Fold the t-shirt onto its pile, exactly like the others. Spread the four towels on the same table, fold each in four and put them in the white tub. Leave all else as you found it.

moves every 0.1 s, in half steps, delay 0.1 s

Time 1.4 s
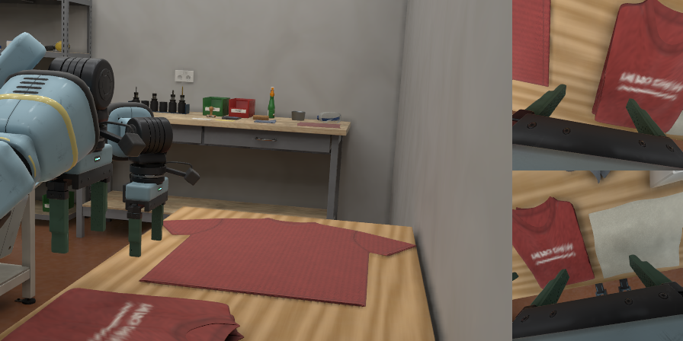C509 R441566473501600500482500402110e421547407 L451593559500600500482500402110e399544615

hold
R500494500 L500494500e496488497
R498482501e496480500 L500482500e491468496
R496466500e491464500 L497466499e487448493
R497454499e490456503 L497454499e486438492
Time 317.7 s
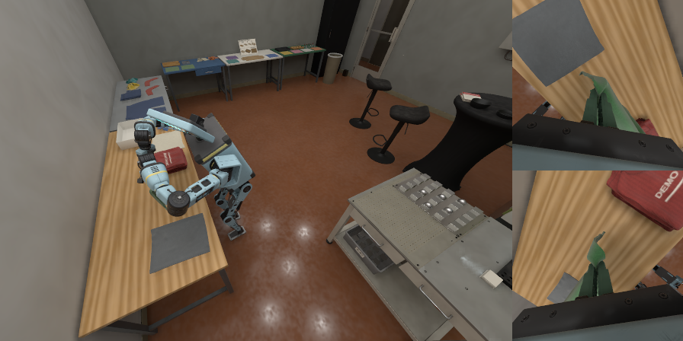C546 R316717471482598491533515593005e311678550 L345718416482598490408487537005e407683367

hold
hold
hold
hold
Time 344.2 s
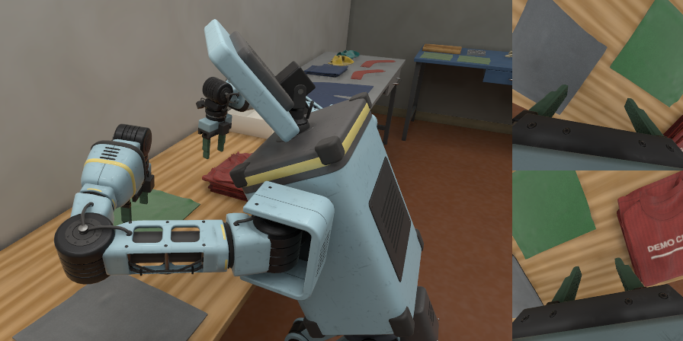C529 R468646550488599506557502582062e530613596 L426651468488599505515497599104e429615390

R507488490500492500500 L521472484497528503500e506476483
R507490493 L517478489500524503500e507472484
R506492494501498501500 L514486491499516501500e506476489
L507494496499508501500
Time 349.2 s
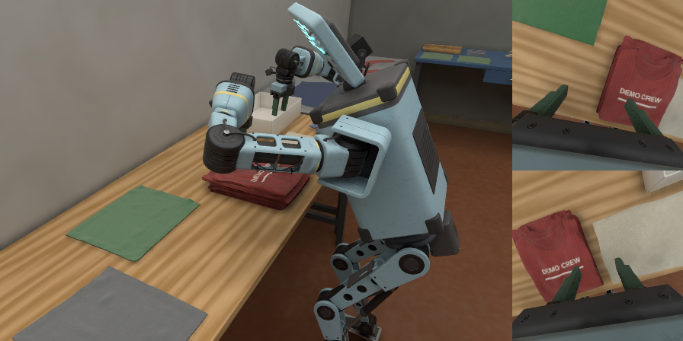C529 R527643642488599506554501584062e588612688 L486645559487599507539499592104e483609481

B496460498
B495459498
B495459499
B495459499
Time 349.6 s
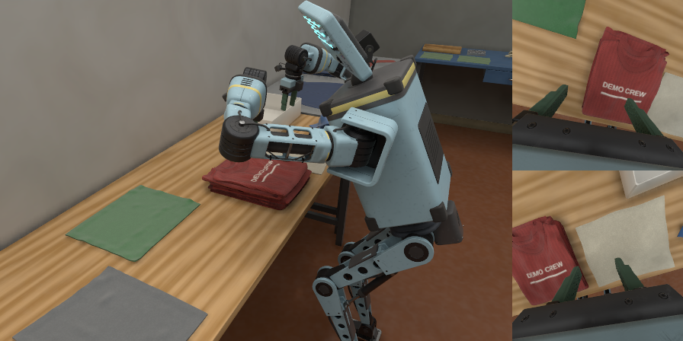C529 R537643657488599507555501584062e599612703 L495645575487599507540499592104e493609497

B496460498
B496460498
B496460498
B495459499
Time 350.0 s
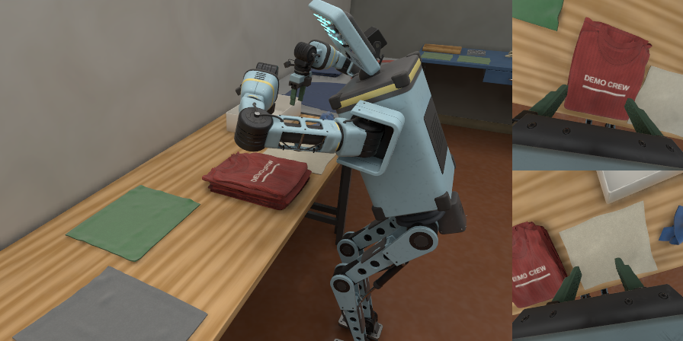C529 R548643673488599507555501583062e609612719 L505645591487599507540499591104e502609513

B495459499
B495460498
B496461498
B496461498
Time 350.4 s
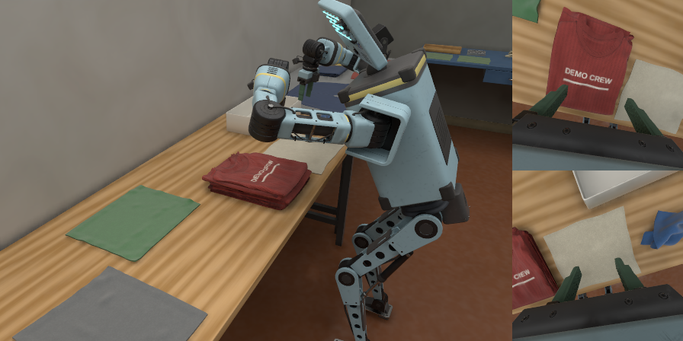C529 R558643689488599507556501583062e620612734 L515645607487599507541499591104e512609529

B496461499
B495461499
B495461498
B496462498
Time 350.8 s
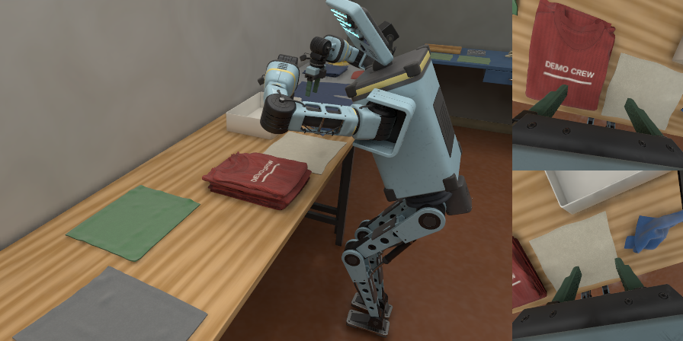C529 R568643704488599507556501583062e630612749 L525645622487599507541499591104e521609544

B496463498
B496464499
B496464499
B496464499
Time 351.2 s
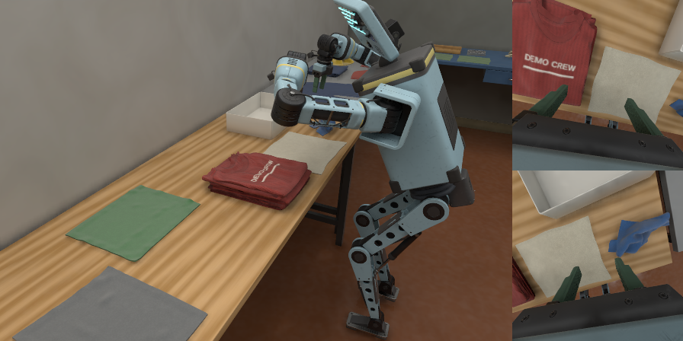C529 R578643718488599507556501583062e640612763 L534645637487599507542499591104e529609559

B496465498
L500500500 B496466498
B496466499
B496467499
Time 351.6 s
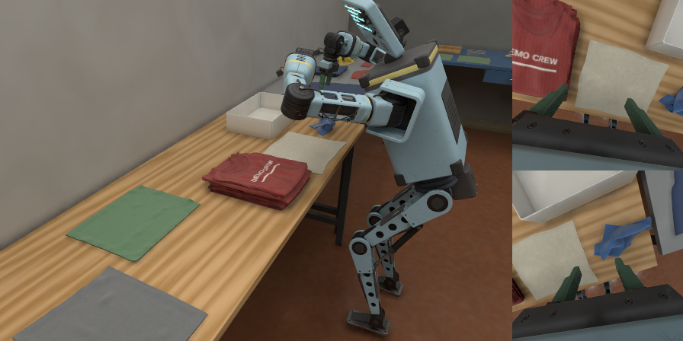C529 R587643732488599507557501582062e649612776 L543645651487599507542499591104e538609573

B496468499
B497469498
B497470498
B497471499
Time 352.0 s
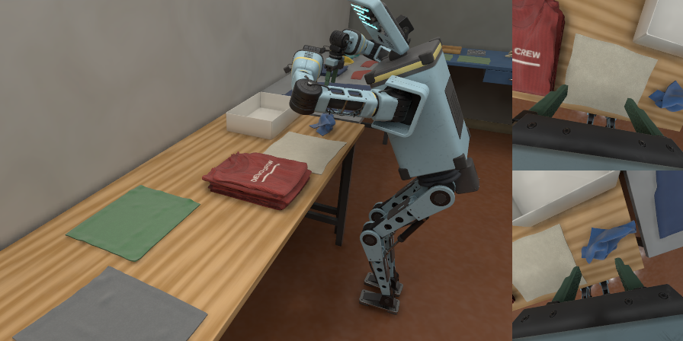C529 R595643744488599507557501582062e658612788 L551645663487599507543499590104e546609585

B497472499
B497473499
B497474499
B497475499
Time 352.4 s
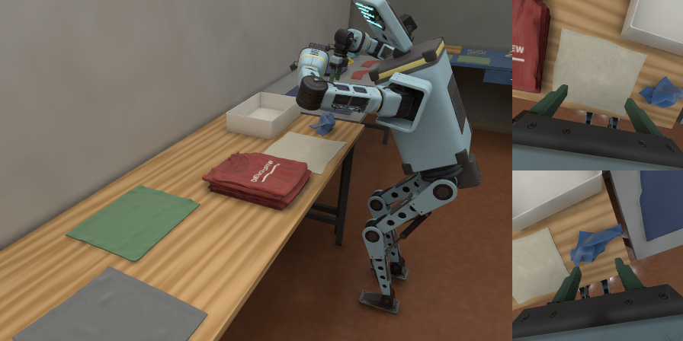C529 R603643755488599507558501582062e665612799 L558645674487599507543499590104e552609596

B497476499
B497477499
B498478499
B498479499
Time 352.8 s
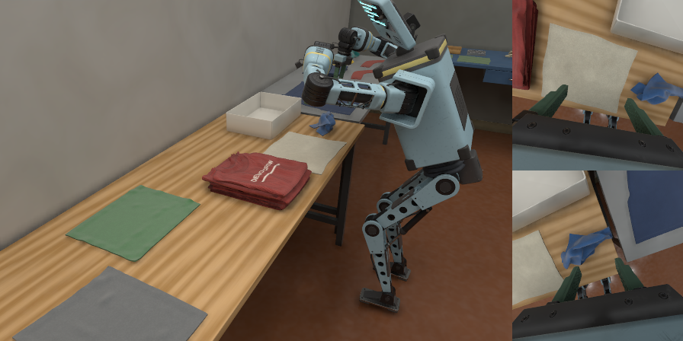C529 R609643764488599507558501582062e672612808 L564645683487599507543499590104e558609605

B498480499
B498482499
B498483500
B498484500
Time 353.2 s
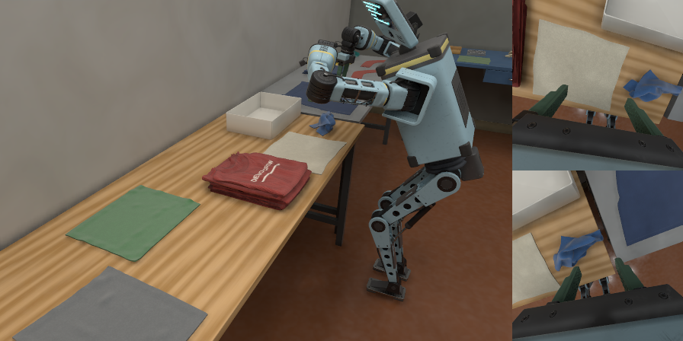C529 R614643772488599507558501581062e677612815 L569645691487599507543499590104e563609613

B498486499
B499487499
B499488500
B499489500
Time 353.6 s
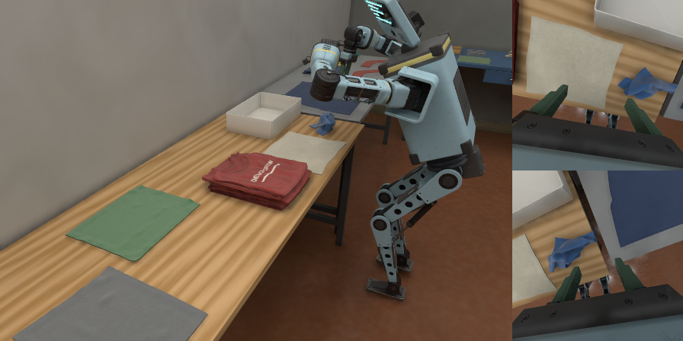C529 R618643777488599507558501581062e681612821 L573645697487599507544499590104e567609619

B499491499
B499492499
B499493500
B499495500
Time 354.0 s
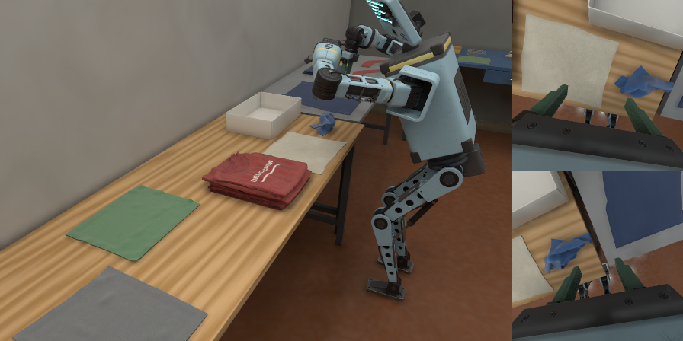C529 R621643781488599507558501581062e684612824 L575645701487599507544499590104e569609623

B499496500
hold
hold
hold
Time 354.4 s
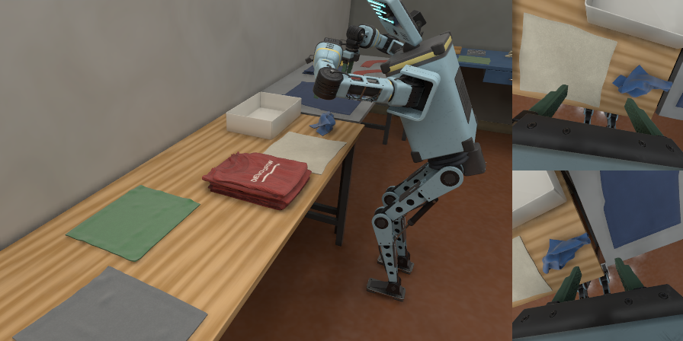C529 R622643783488599507558501581062e685612826 L577645702487599507544499590104e570609624

R486504489500508500490 L500502494500502500460
R473510479497516500500 L500502489499504499460
R462514468496522499500 L498502484499506499460
R456518462496528499500 L498504482499506499470
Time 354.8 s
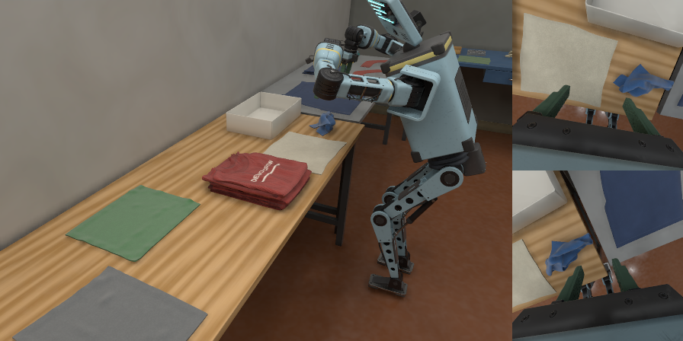C529 R619644780489599507563502578052e681612825 L576645701488599507545499589090e570609623

R450522459496532499500 L500506477499506499500
R447524457496534499500 L500506477499508499500
R449526458496536499500 L500506477497508497500
R452528461496536499500 L500508477496508499500
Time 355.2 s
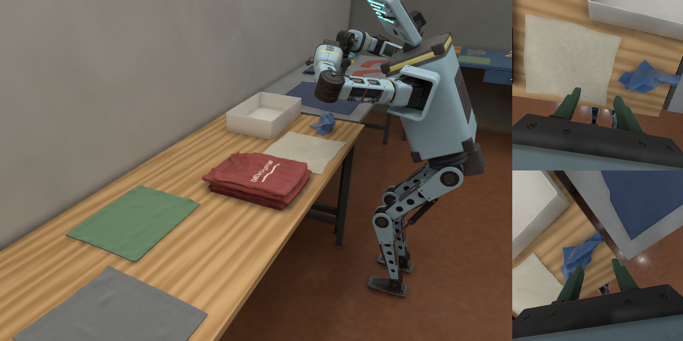C529 R608649771492599506580503560052e668613818 L576646696489599507550500587060e571610618

R456528462496534499500 L498508479497508500500
R459528465496534501500 L496508479499508499500
R460530466496534501500 L496510479497508497500
R463530469496534499500e469508472 L496510479497508497500
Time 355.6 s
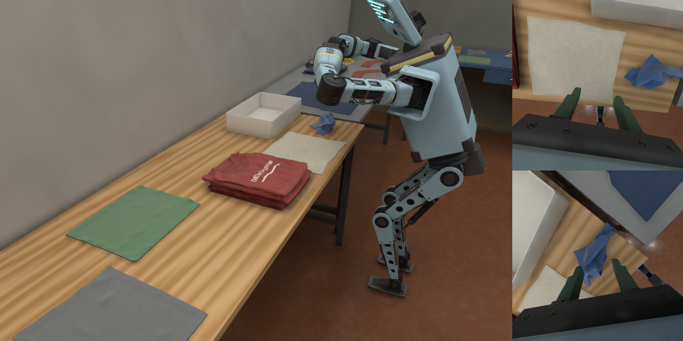C529 R598655763494600504593504537052e658615811 L576648691491599505555501583060e572612614

R467532473496536499500 L494510480497510497500
R472532475496536499500 L494510480497510497500
R473534476497534500500 L494510483497512497500
R474536478499534499500 L494512483497514497500
